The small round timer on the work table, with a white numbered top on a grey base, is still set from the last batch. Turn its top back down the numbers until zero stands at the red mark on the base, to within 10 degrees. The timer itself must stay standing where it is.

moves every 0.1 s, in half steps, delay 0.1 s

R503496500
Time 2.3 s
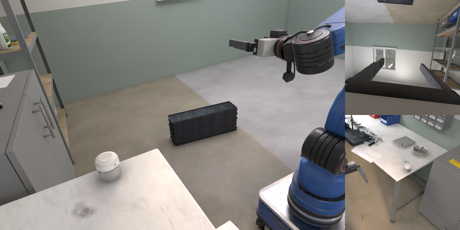C529 R564550462472507596404492473128

R498498496495500503500
R490502491484498510500
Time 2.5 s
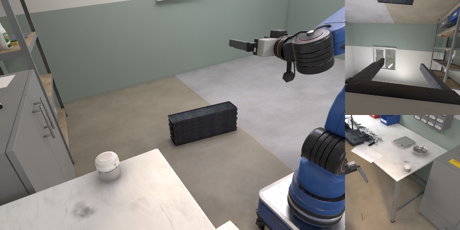C529 R563550462472508596404491473128

R476506482467496516500
R466510472452494524500
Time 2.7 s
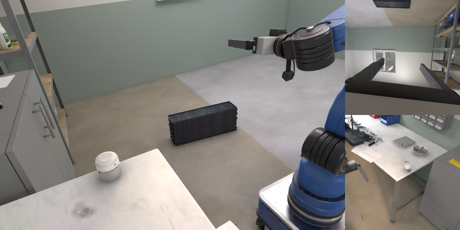C529 R560552460470521593406480474128

R454514465440496532500
R448516459433498534500
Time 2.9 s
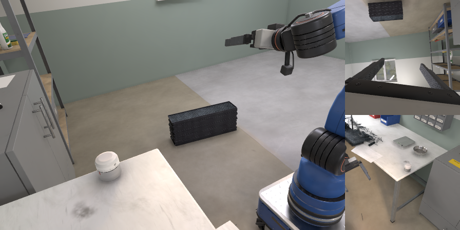C529 R556553457467533588408468477128

R443514452430500534500
R443512450430504534500
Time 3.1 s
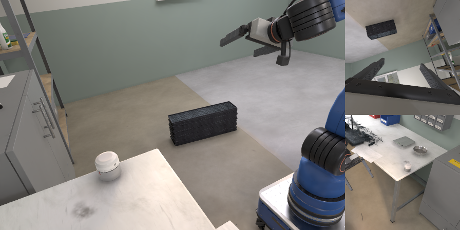C529 R551555452462550578413453488128

R439512448430508534500
R436512446430510531500
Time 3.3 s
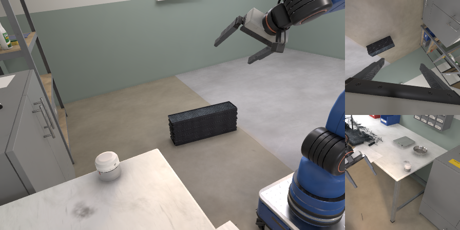C529 R544557447458563566419442504128

R434510442428514530500
R431508439427518529462
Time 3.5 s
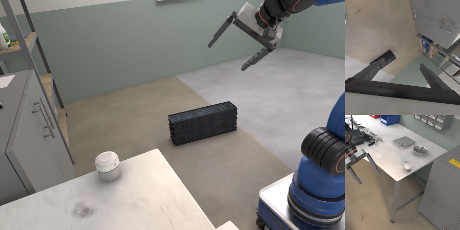C529 R537558441455573550425438523128

R425508437426522526500
R422506434428524524500
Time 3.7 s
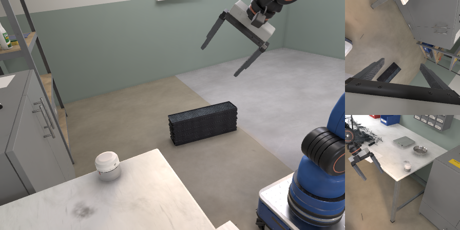C529 R530559434451580534434441545128

R419506431429528520500
R416506429429534517500
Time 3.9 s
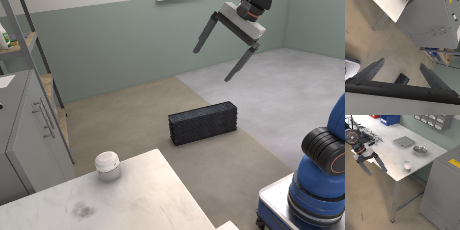C529 R519560425448584515446454570095

R409508428430538513500
R408506426433540510500
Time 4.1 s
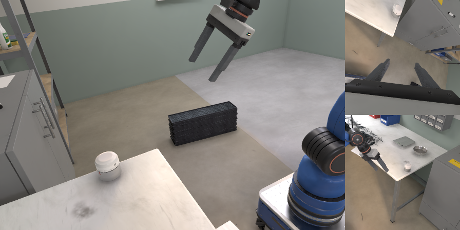C529 R512561420446584505456467583090

R406506425437544505500
R405506426442546502500
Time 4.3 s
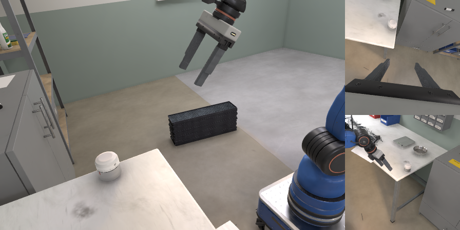C529 R502561412445583495470486594090

R402510427448550499500
R404510428452552497500
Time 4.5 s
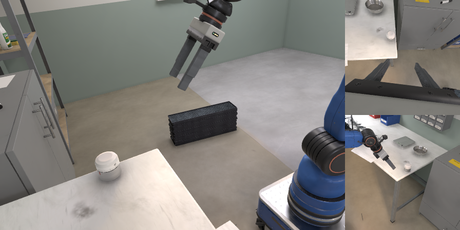C529 R492562405444582489488505599090

R405512429456554496500
R407512431457556494500
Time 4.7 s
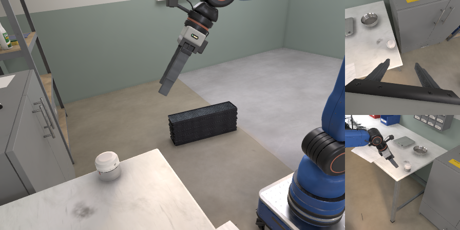C529 R482564398444582487507520598090

R410514433460556488500
R414516434461558481500
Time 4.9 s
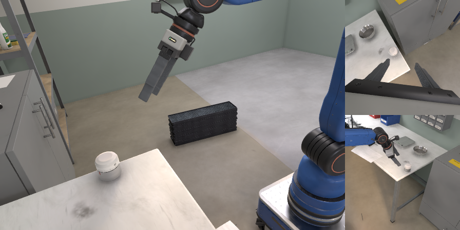C529 R473565391445582487528533590090

R421520438464560474500
R427522444468562467500
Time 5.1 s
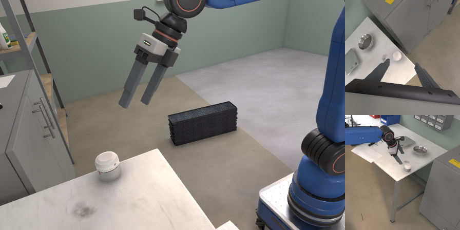C529 R464568384450586488550540577090

R433522449475562462500
R442524454480562459500
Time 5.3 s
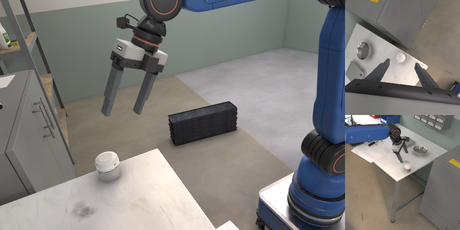C529 R457570379460591490571537560090

R449526458486564458500
R457526462492566458500
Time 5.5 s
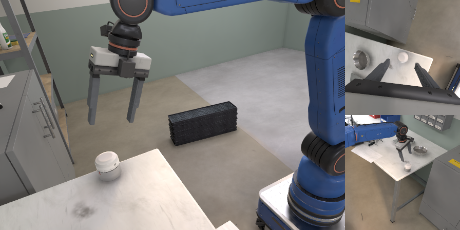C529 R452573374473596493587528540090

R464526468495564461500
R472524475499560465500
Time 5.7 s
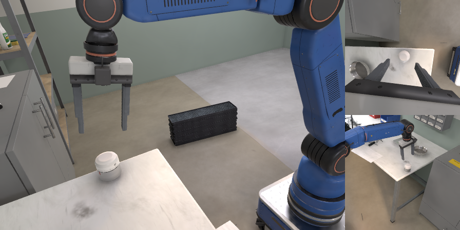C529 R447576371486599496597514518090

R480518480501550474500
R486514485502536483500
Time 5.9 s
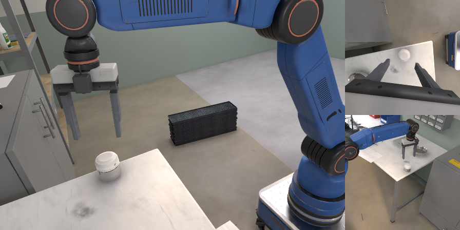C529 R445579369496600499600504499090

R495504493502520491500
hold
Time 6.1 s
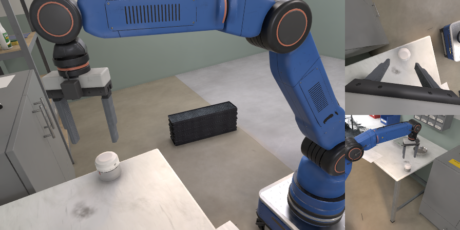C529 R444580368500600500600500491090

R504496498500502500500
R503496500
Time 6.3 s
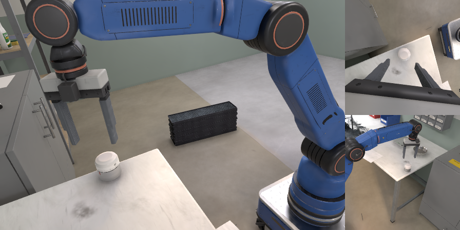C529 R444580368500600500600500490090

hold
R505506507
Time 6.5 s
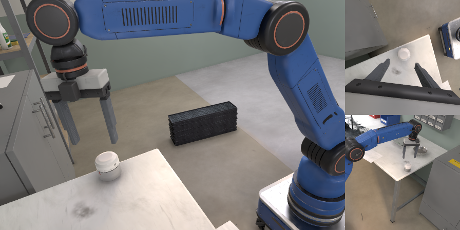C529 R444580368500600500599500490090

R511518518
R514536520
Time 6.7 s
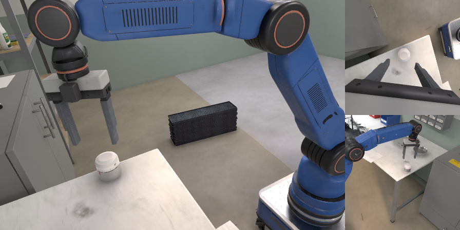C529 R445582370500600500600500490090

R511550515
R507562507
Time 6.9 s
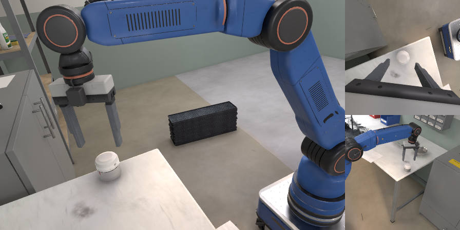C529 R446587371500600500600500490090

R503564503
R503552500
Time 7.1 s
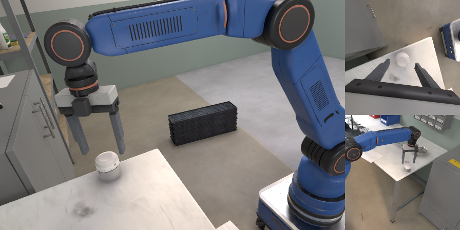C529 R446595372500600500600500490090

R503538500
R503520500
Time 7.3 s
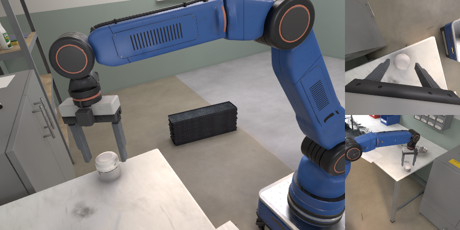C529 R446599372500600500599500490090

hold
hold
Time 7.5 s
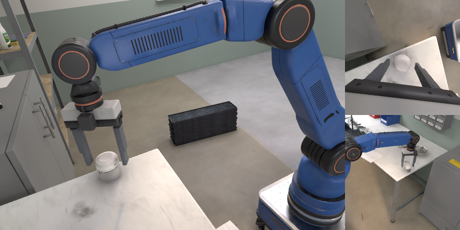C529 R446601372500600500599500490090

R501494499500500500462
hold
hold
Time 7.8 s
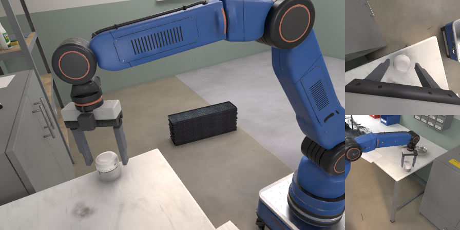C529 R446600372500600500599500490090

R503496500
hold
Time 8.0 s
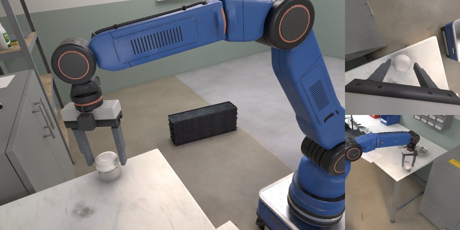C529 R446600372500600500599500490061

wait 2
R501500499
R501508499
R501514499500496500500
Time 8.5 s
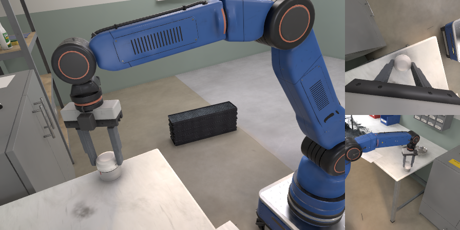C529 R446600372500600500600500490061

R501518499500490500500
R501520499500474500500
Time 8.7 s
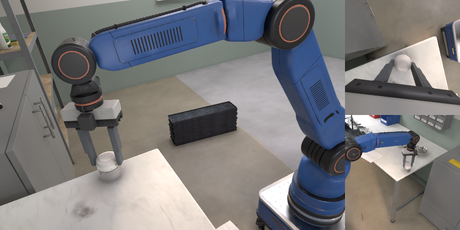C529 R446600372500600500600500493061

R501520499500454500500
R501520499500430500500
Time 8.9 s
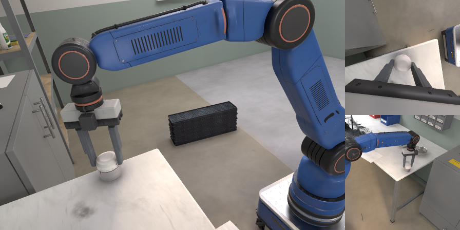C529 R446600372500600500600500508061

R501520499500408500500
R500520500500394500500
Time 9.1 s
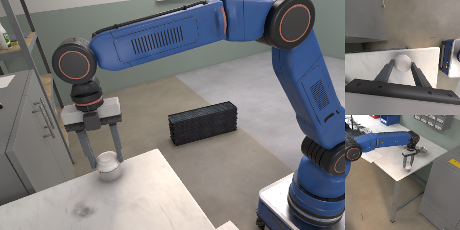C529 R446600372500600500593500538061

R500520500500390500500
R499520499500390500500
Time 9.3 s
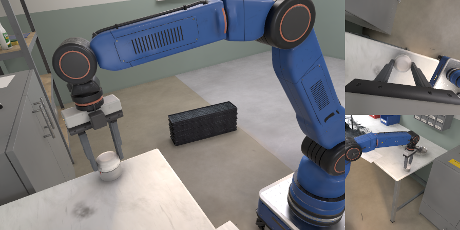C529 R446600372500600500565500576061

R499520499501390501500
R499520499501390501500
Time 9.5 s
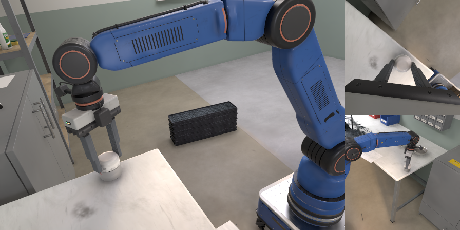C529 R446600372500600500540500592061

R497520497500392500500
R498520496501392499500
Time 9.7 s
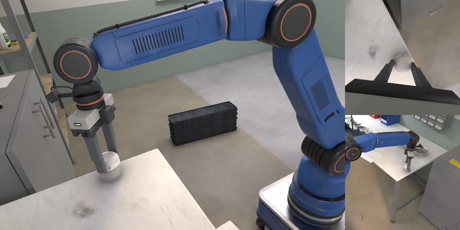C529 R446600372500600500503500600061

R498520496501390499500
R498520496500398500500
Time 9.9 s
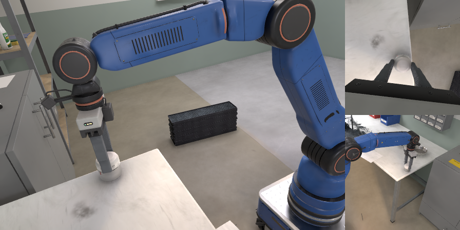C529 R446601372500600500465500594061

R498520496500410500500
R498520496500428500500
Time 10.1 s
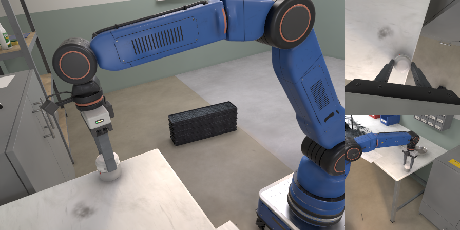C529 R446601372500600500437500578060

R500520494500446500500
R500520494500464500500
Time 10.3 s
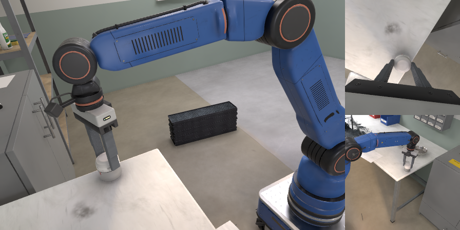C529 R446601372500600500421500562060

R500520494500478500500
R500520494500488500500
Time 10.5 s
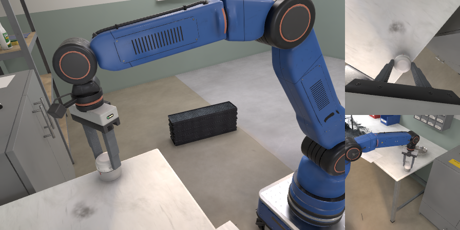C529 R446601372500600500418500558061

hold
hold
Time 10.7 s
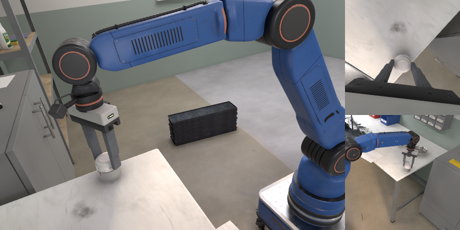C529 R446601372500600500417500556060

R503508497500498500529
R503498497
R503494497
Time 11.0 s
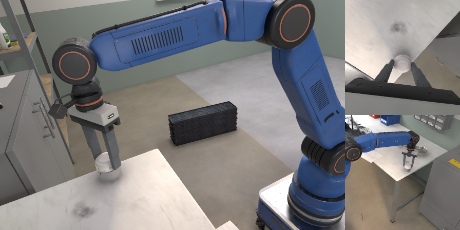C529 R446601372500600500417500556060

R503490497
R504468498
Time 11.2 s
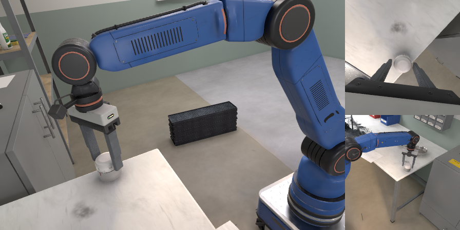C529 R446601372500600500417500556089

R504442498499500501500
R506422500496500510500
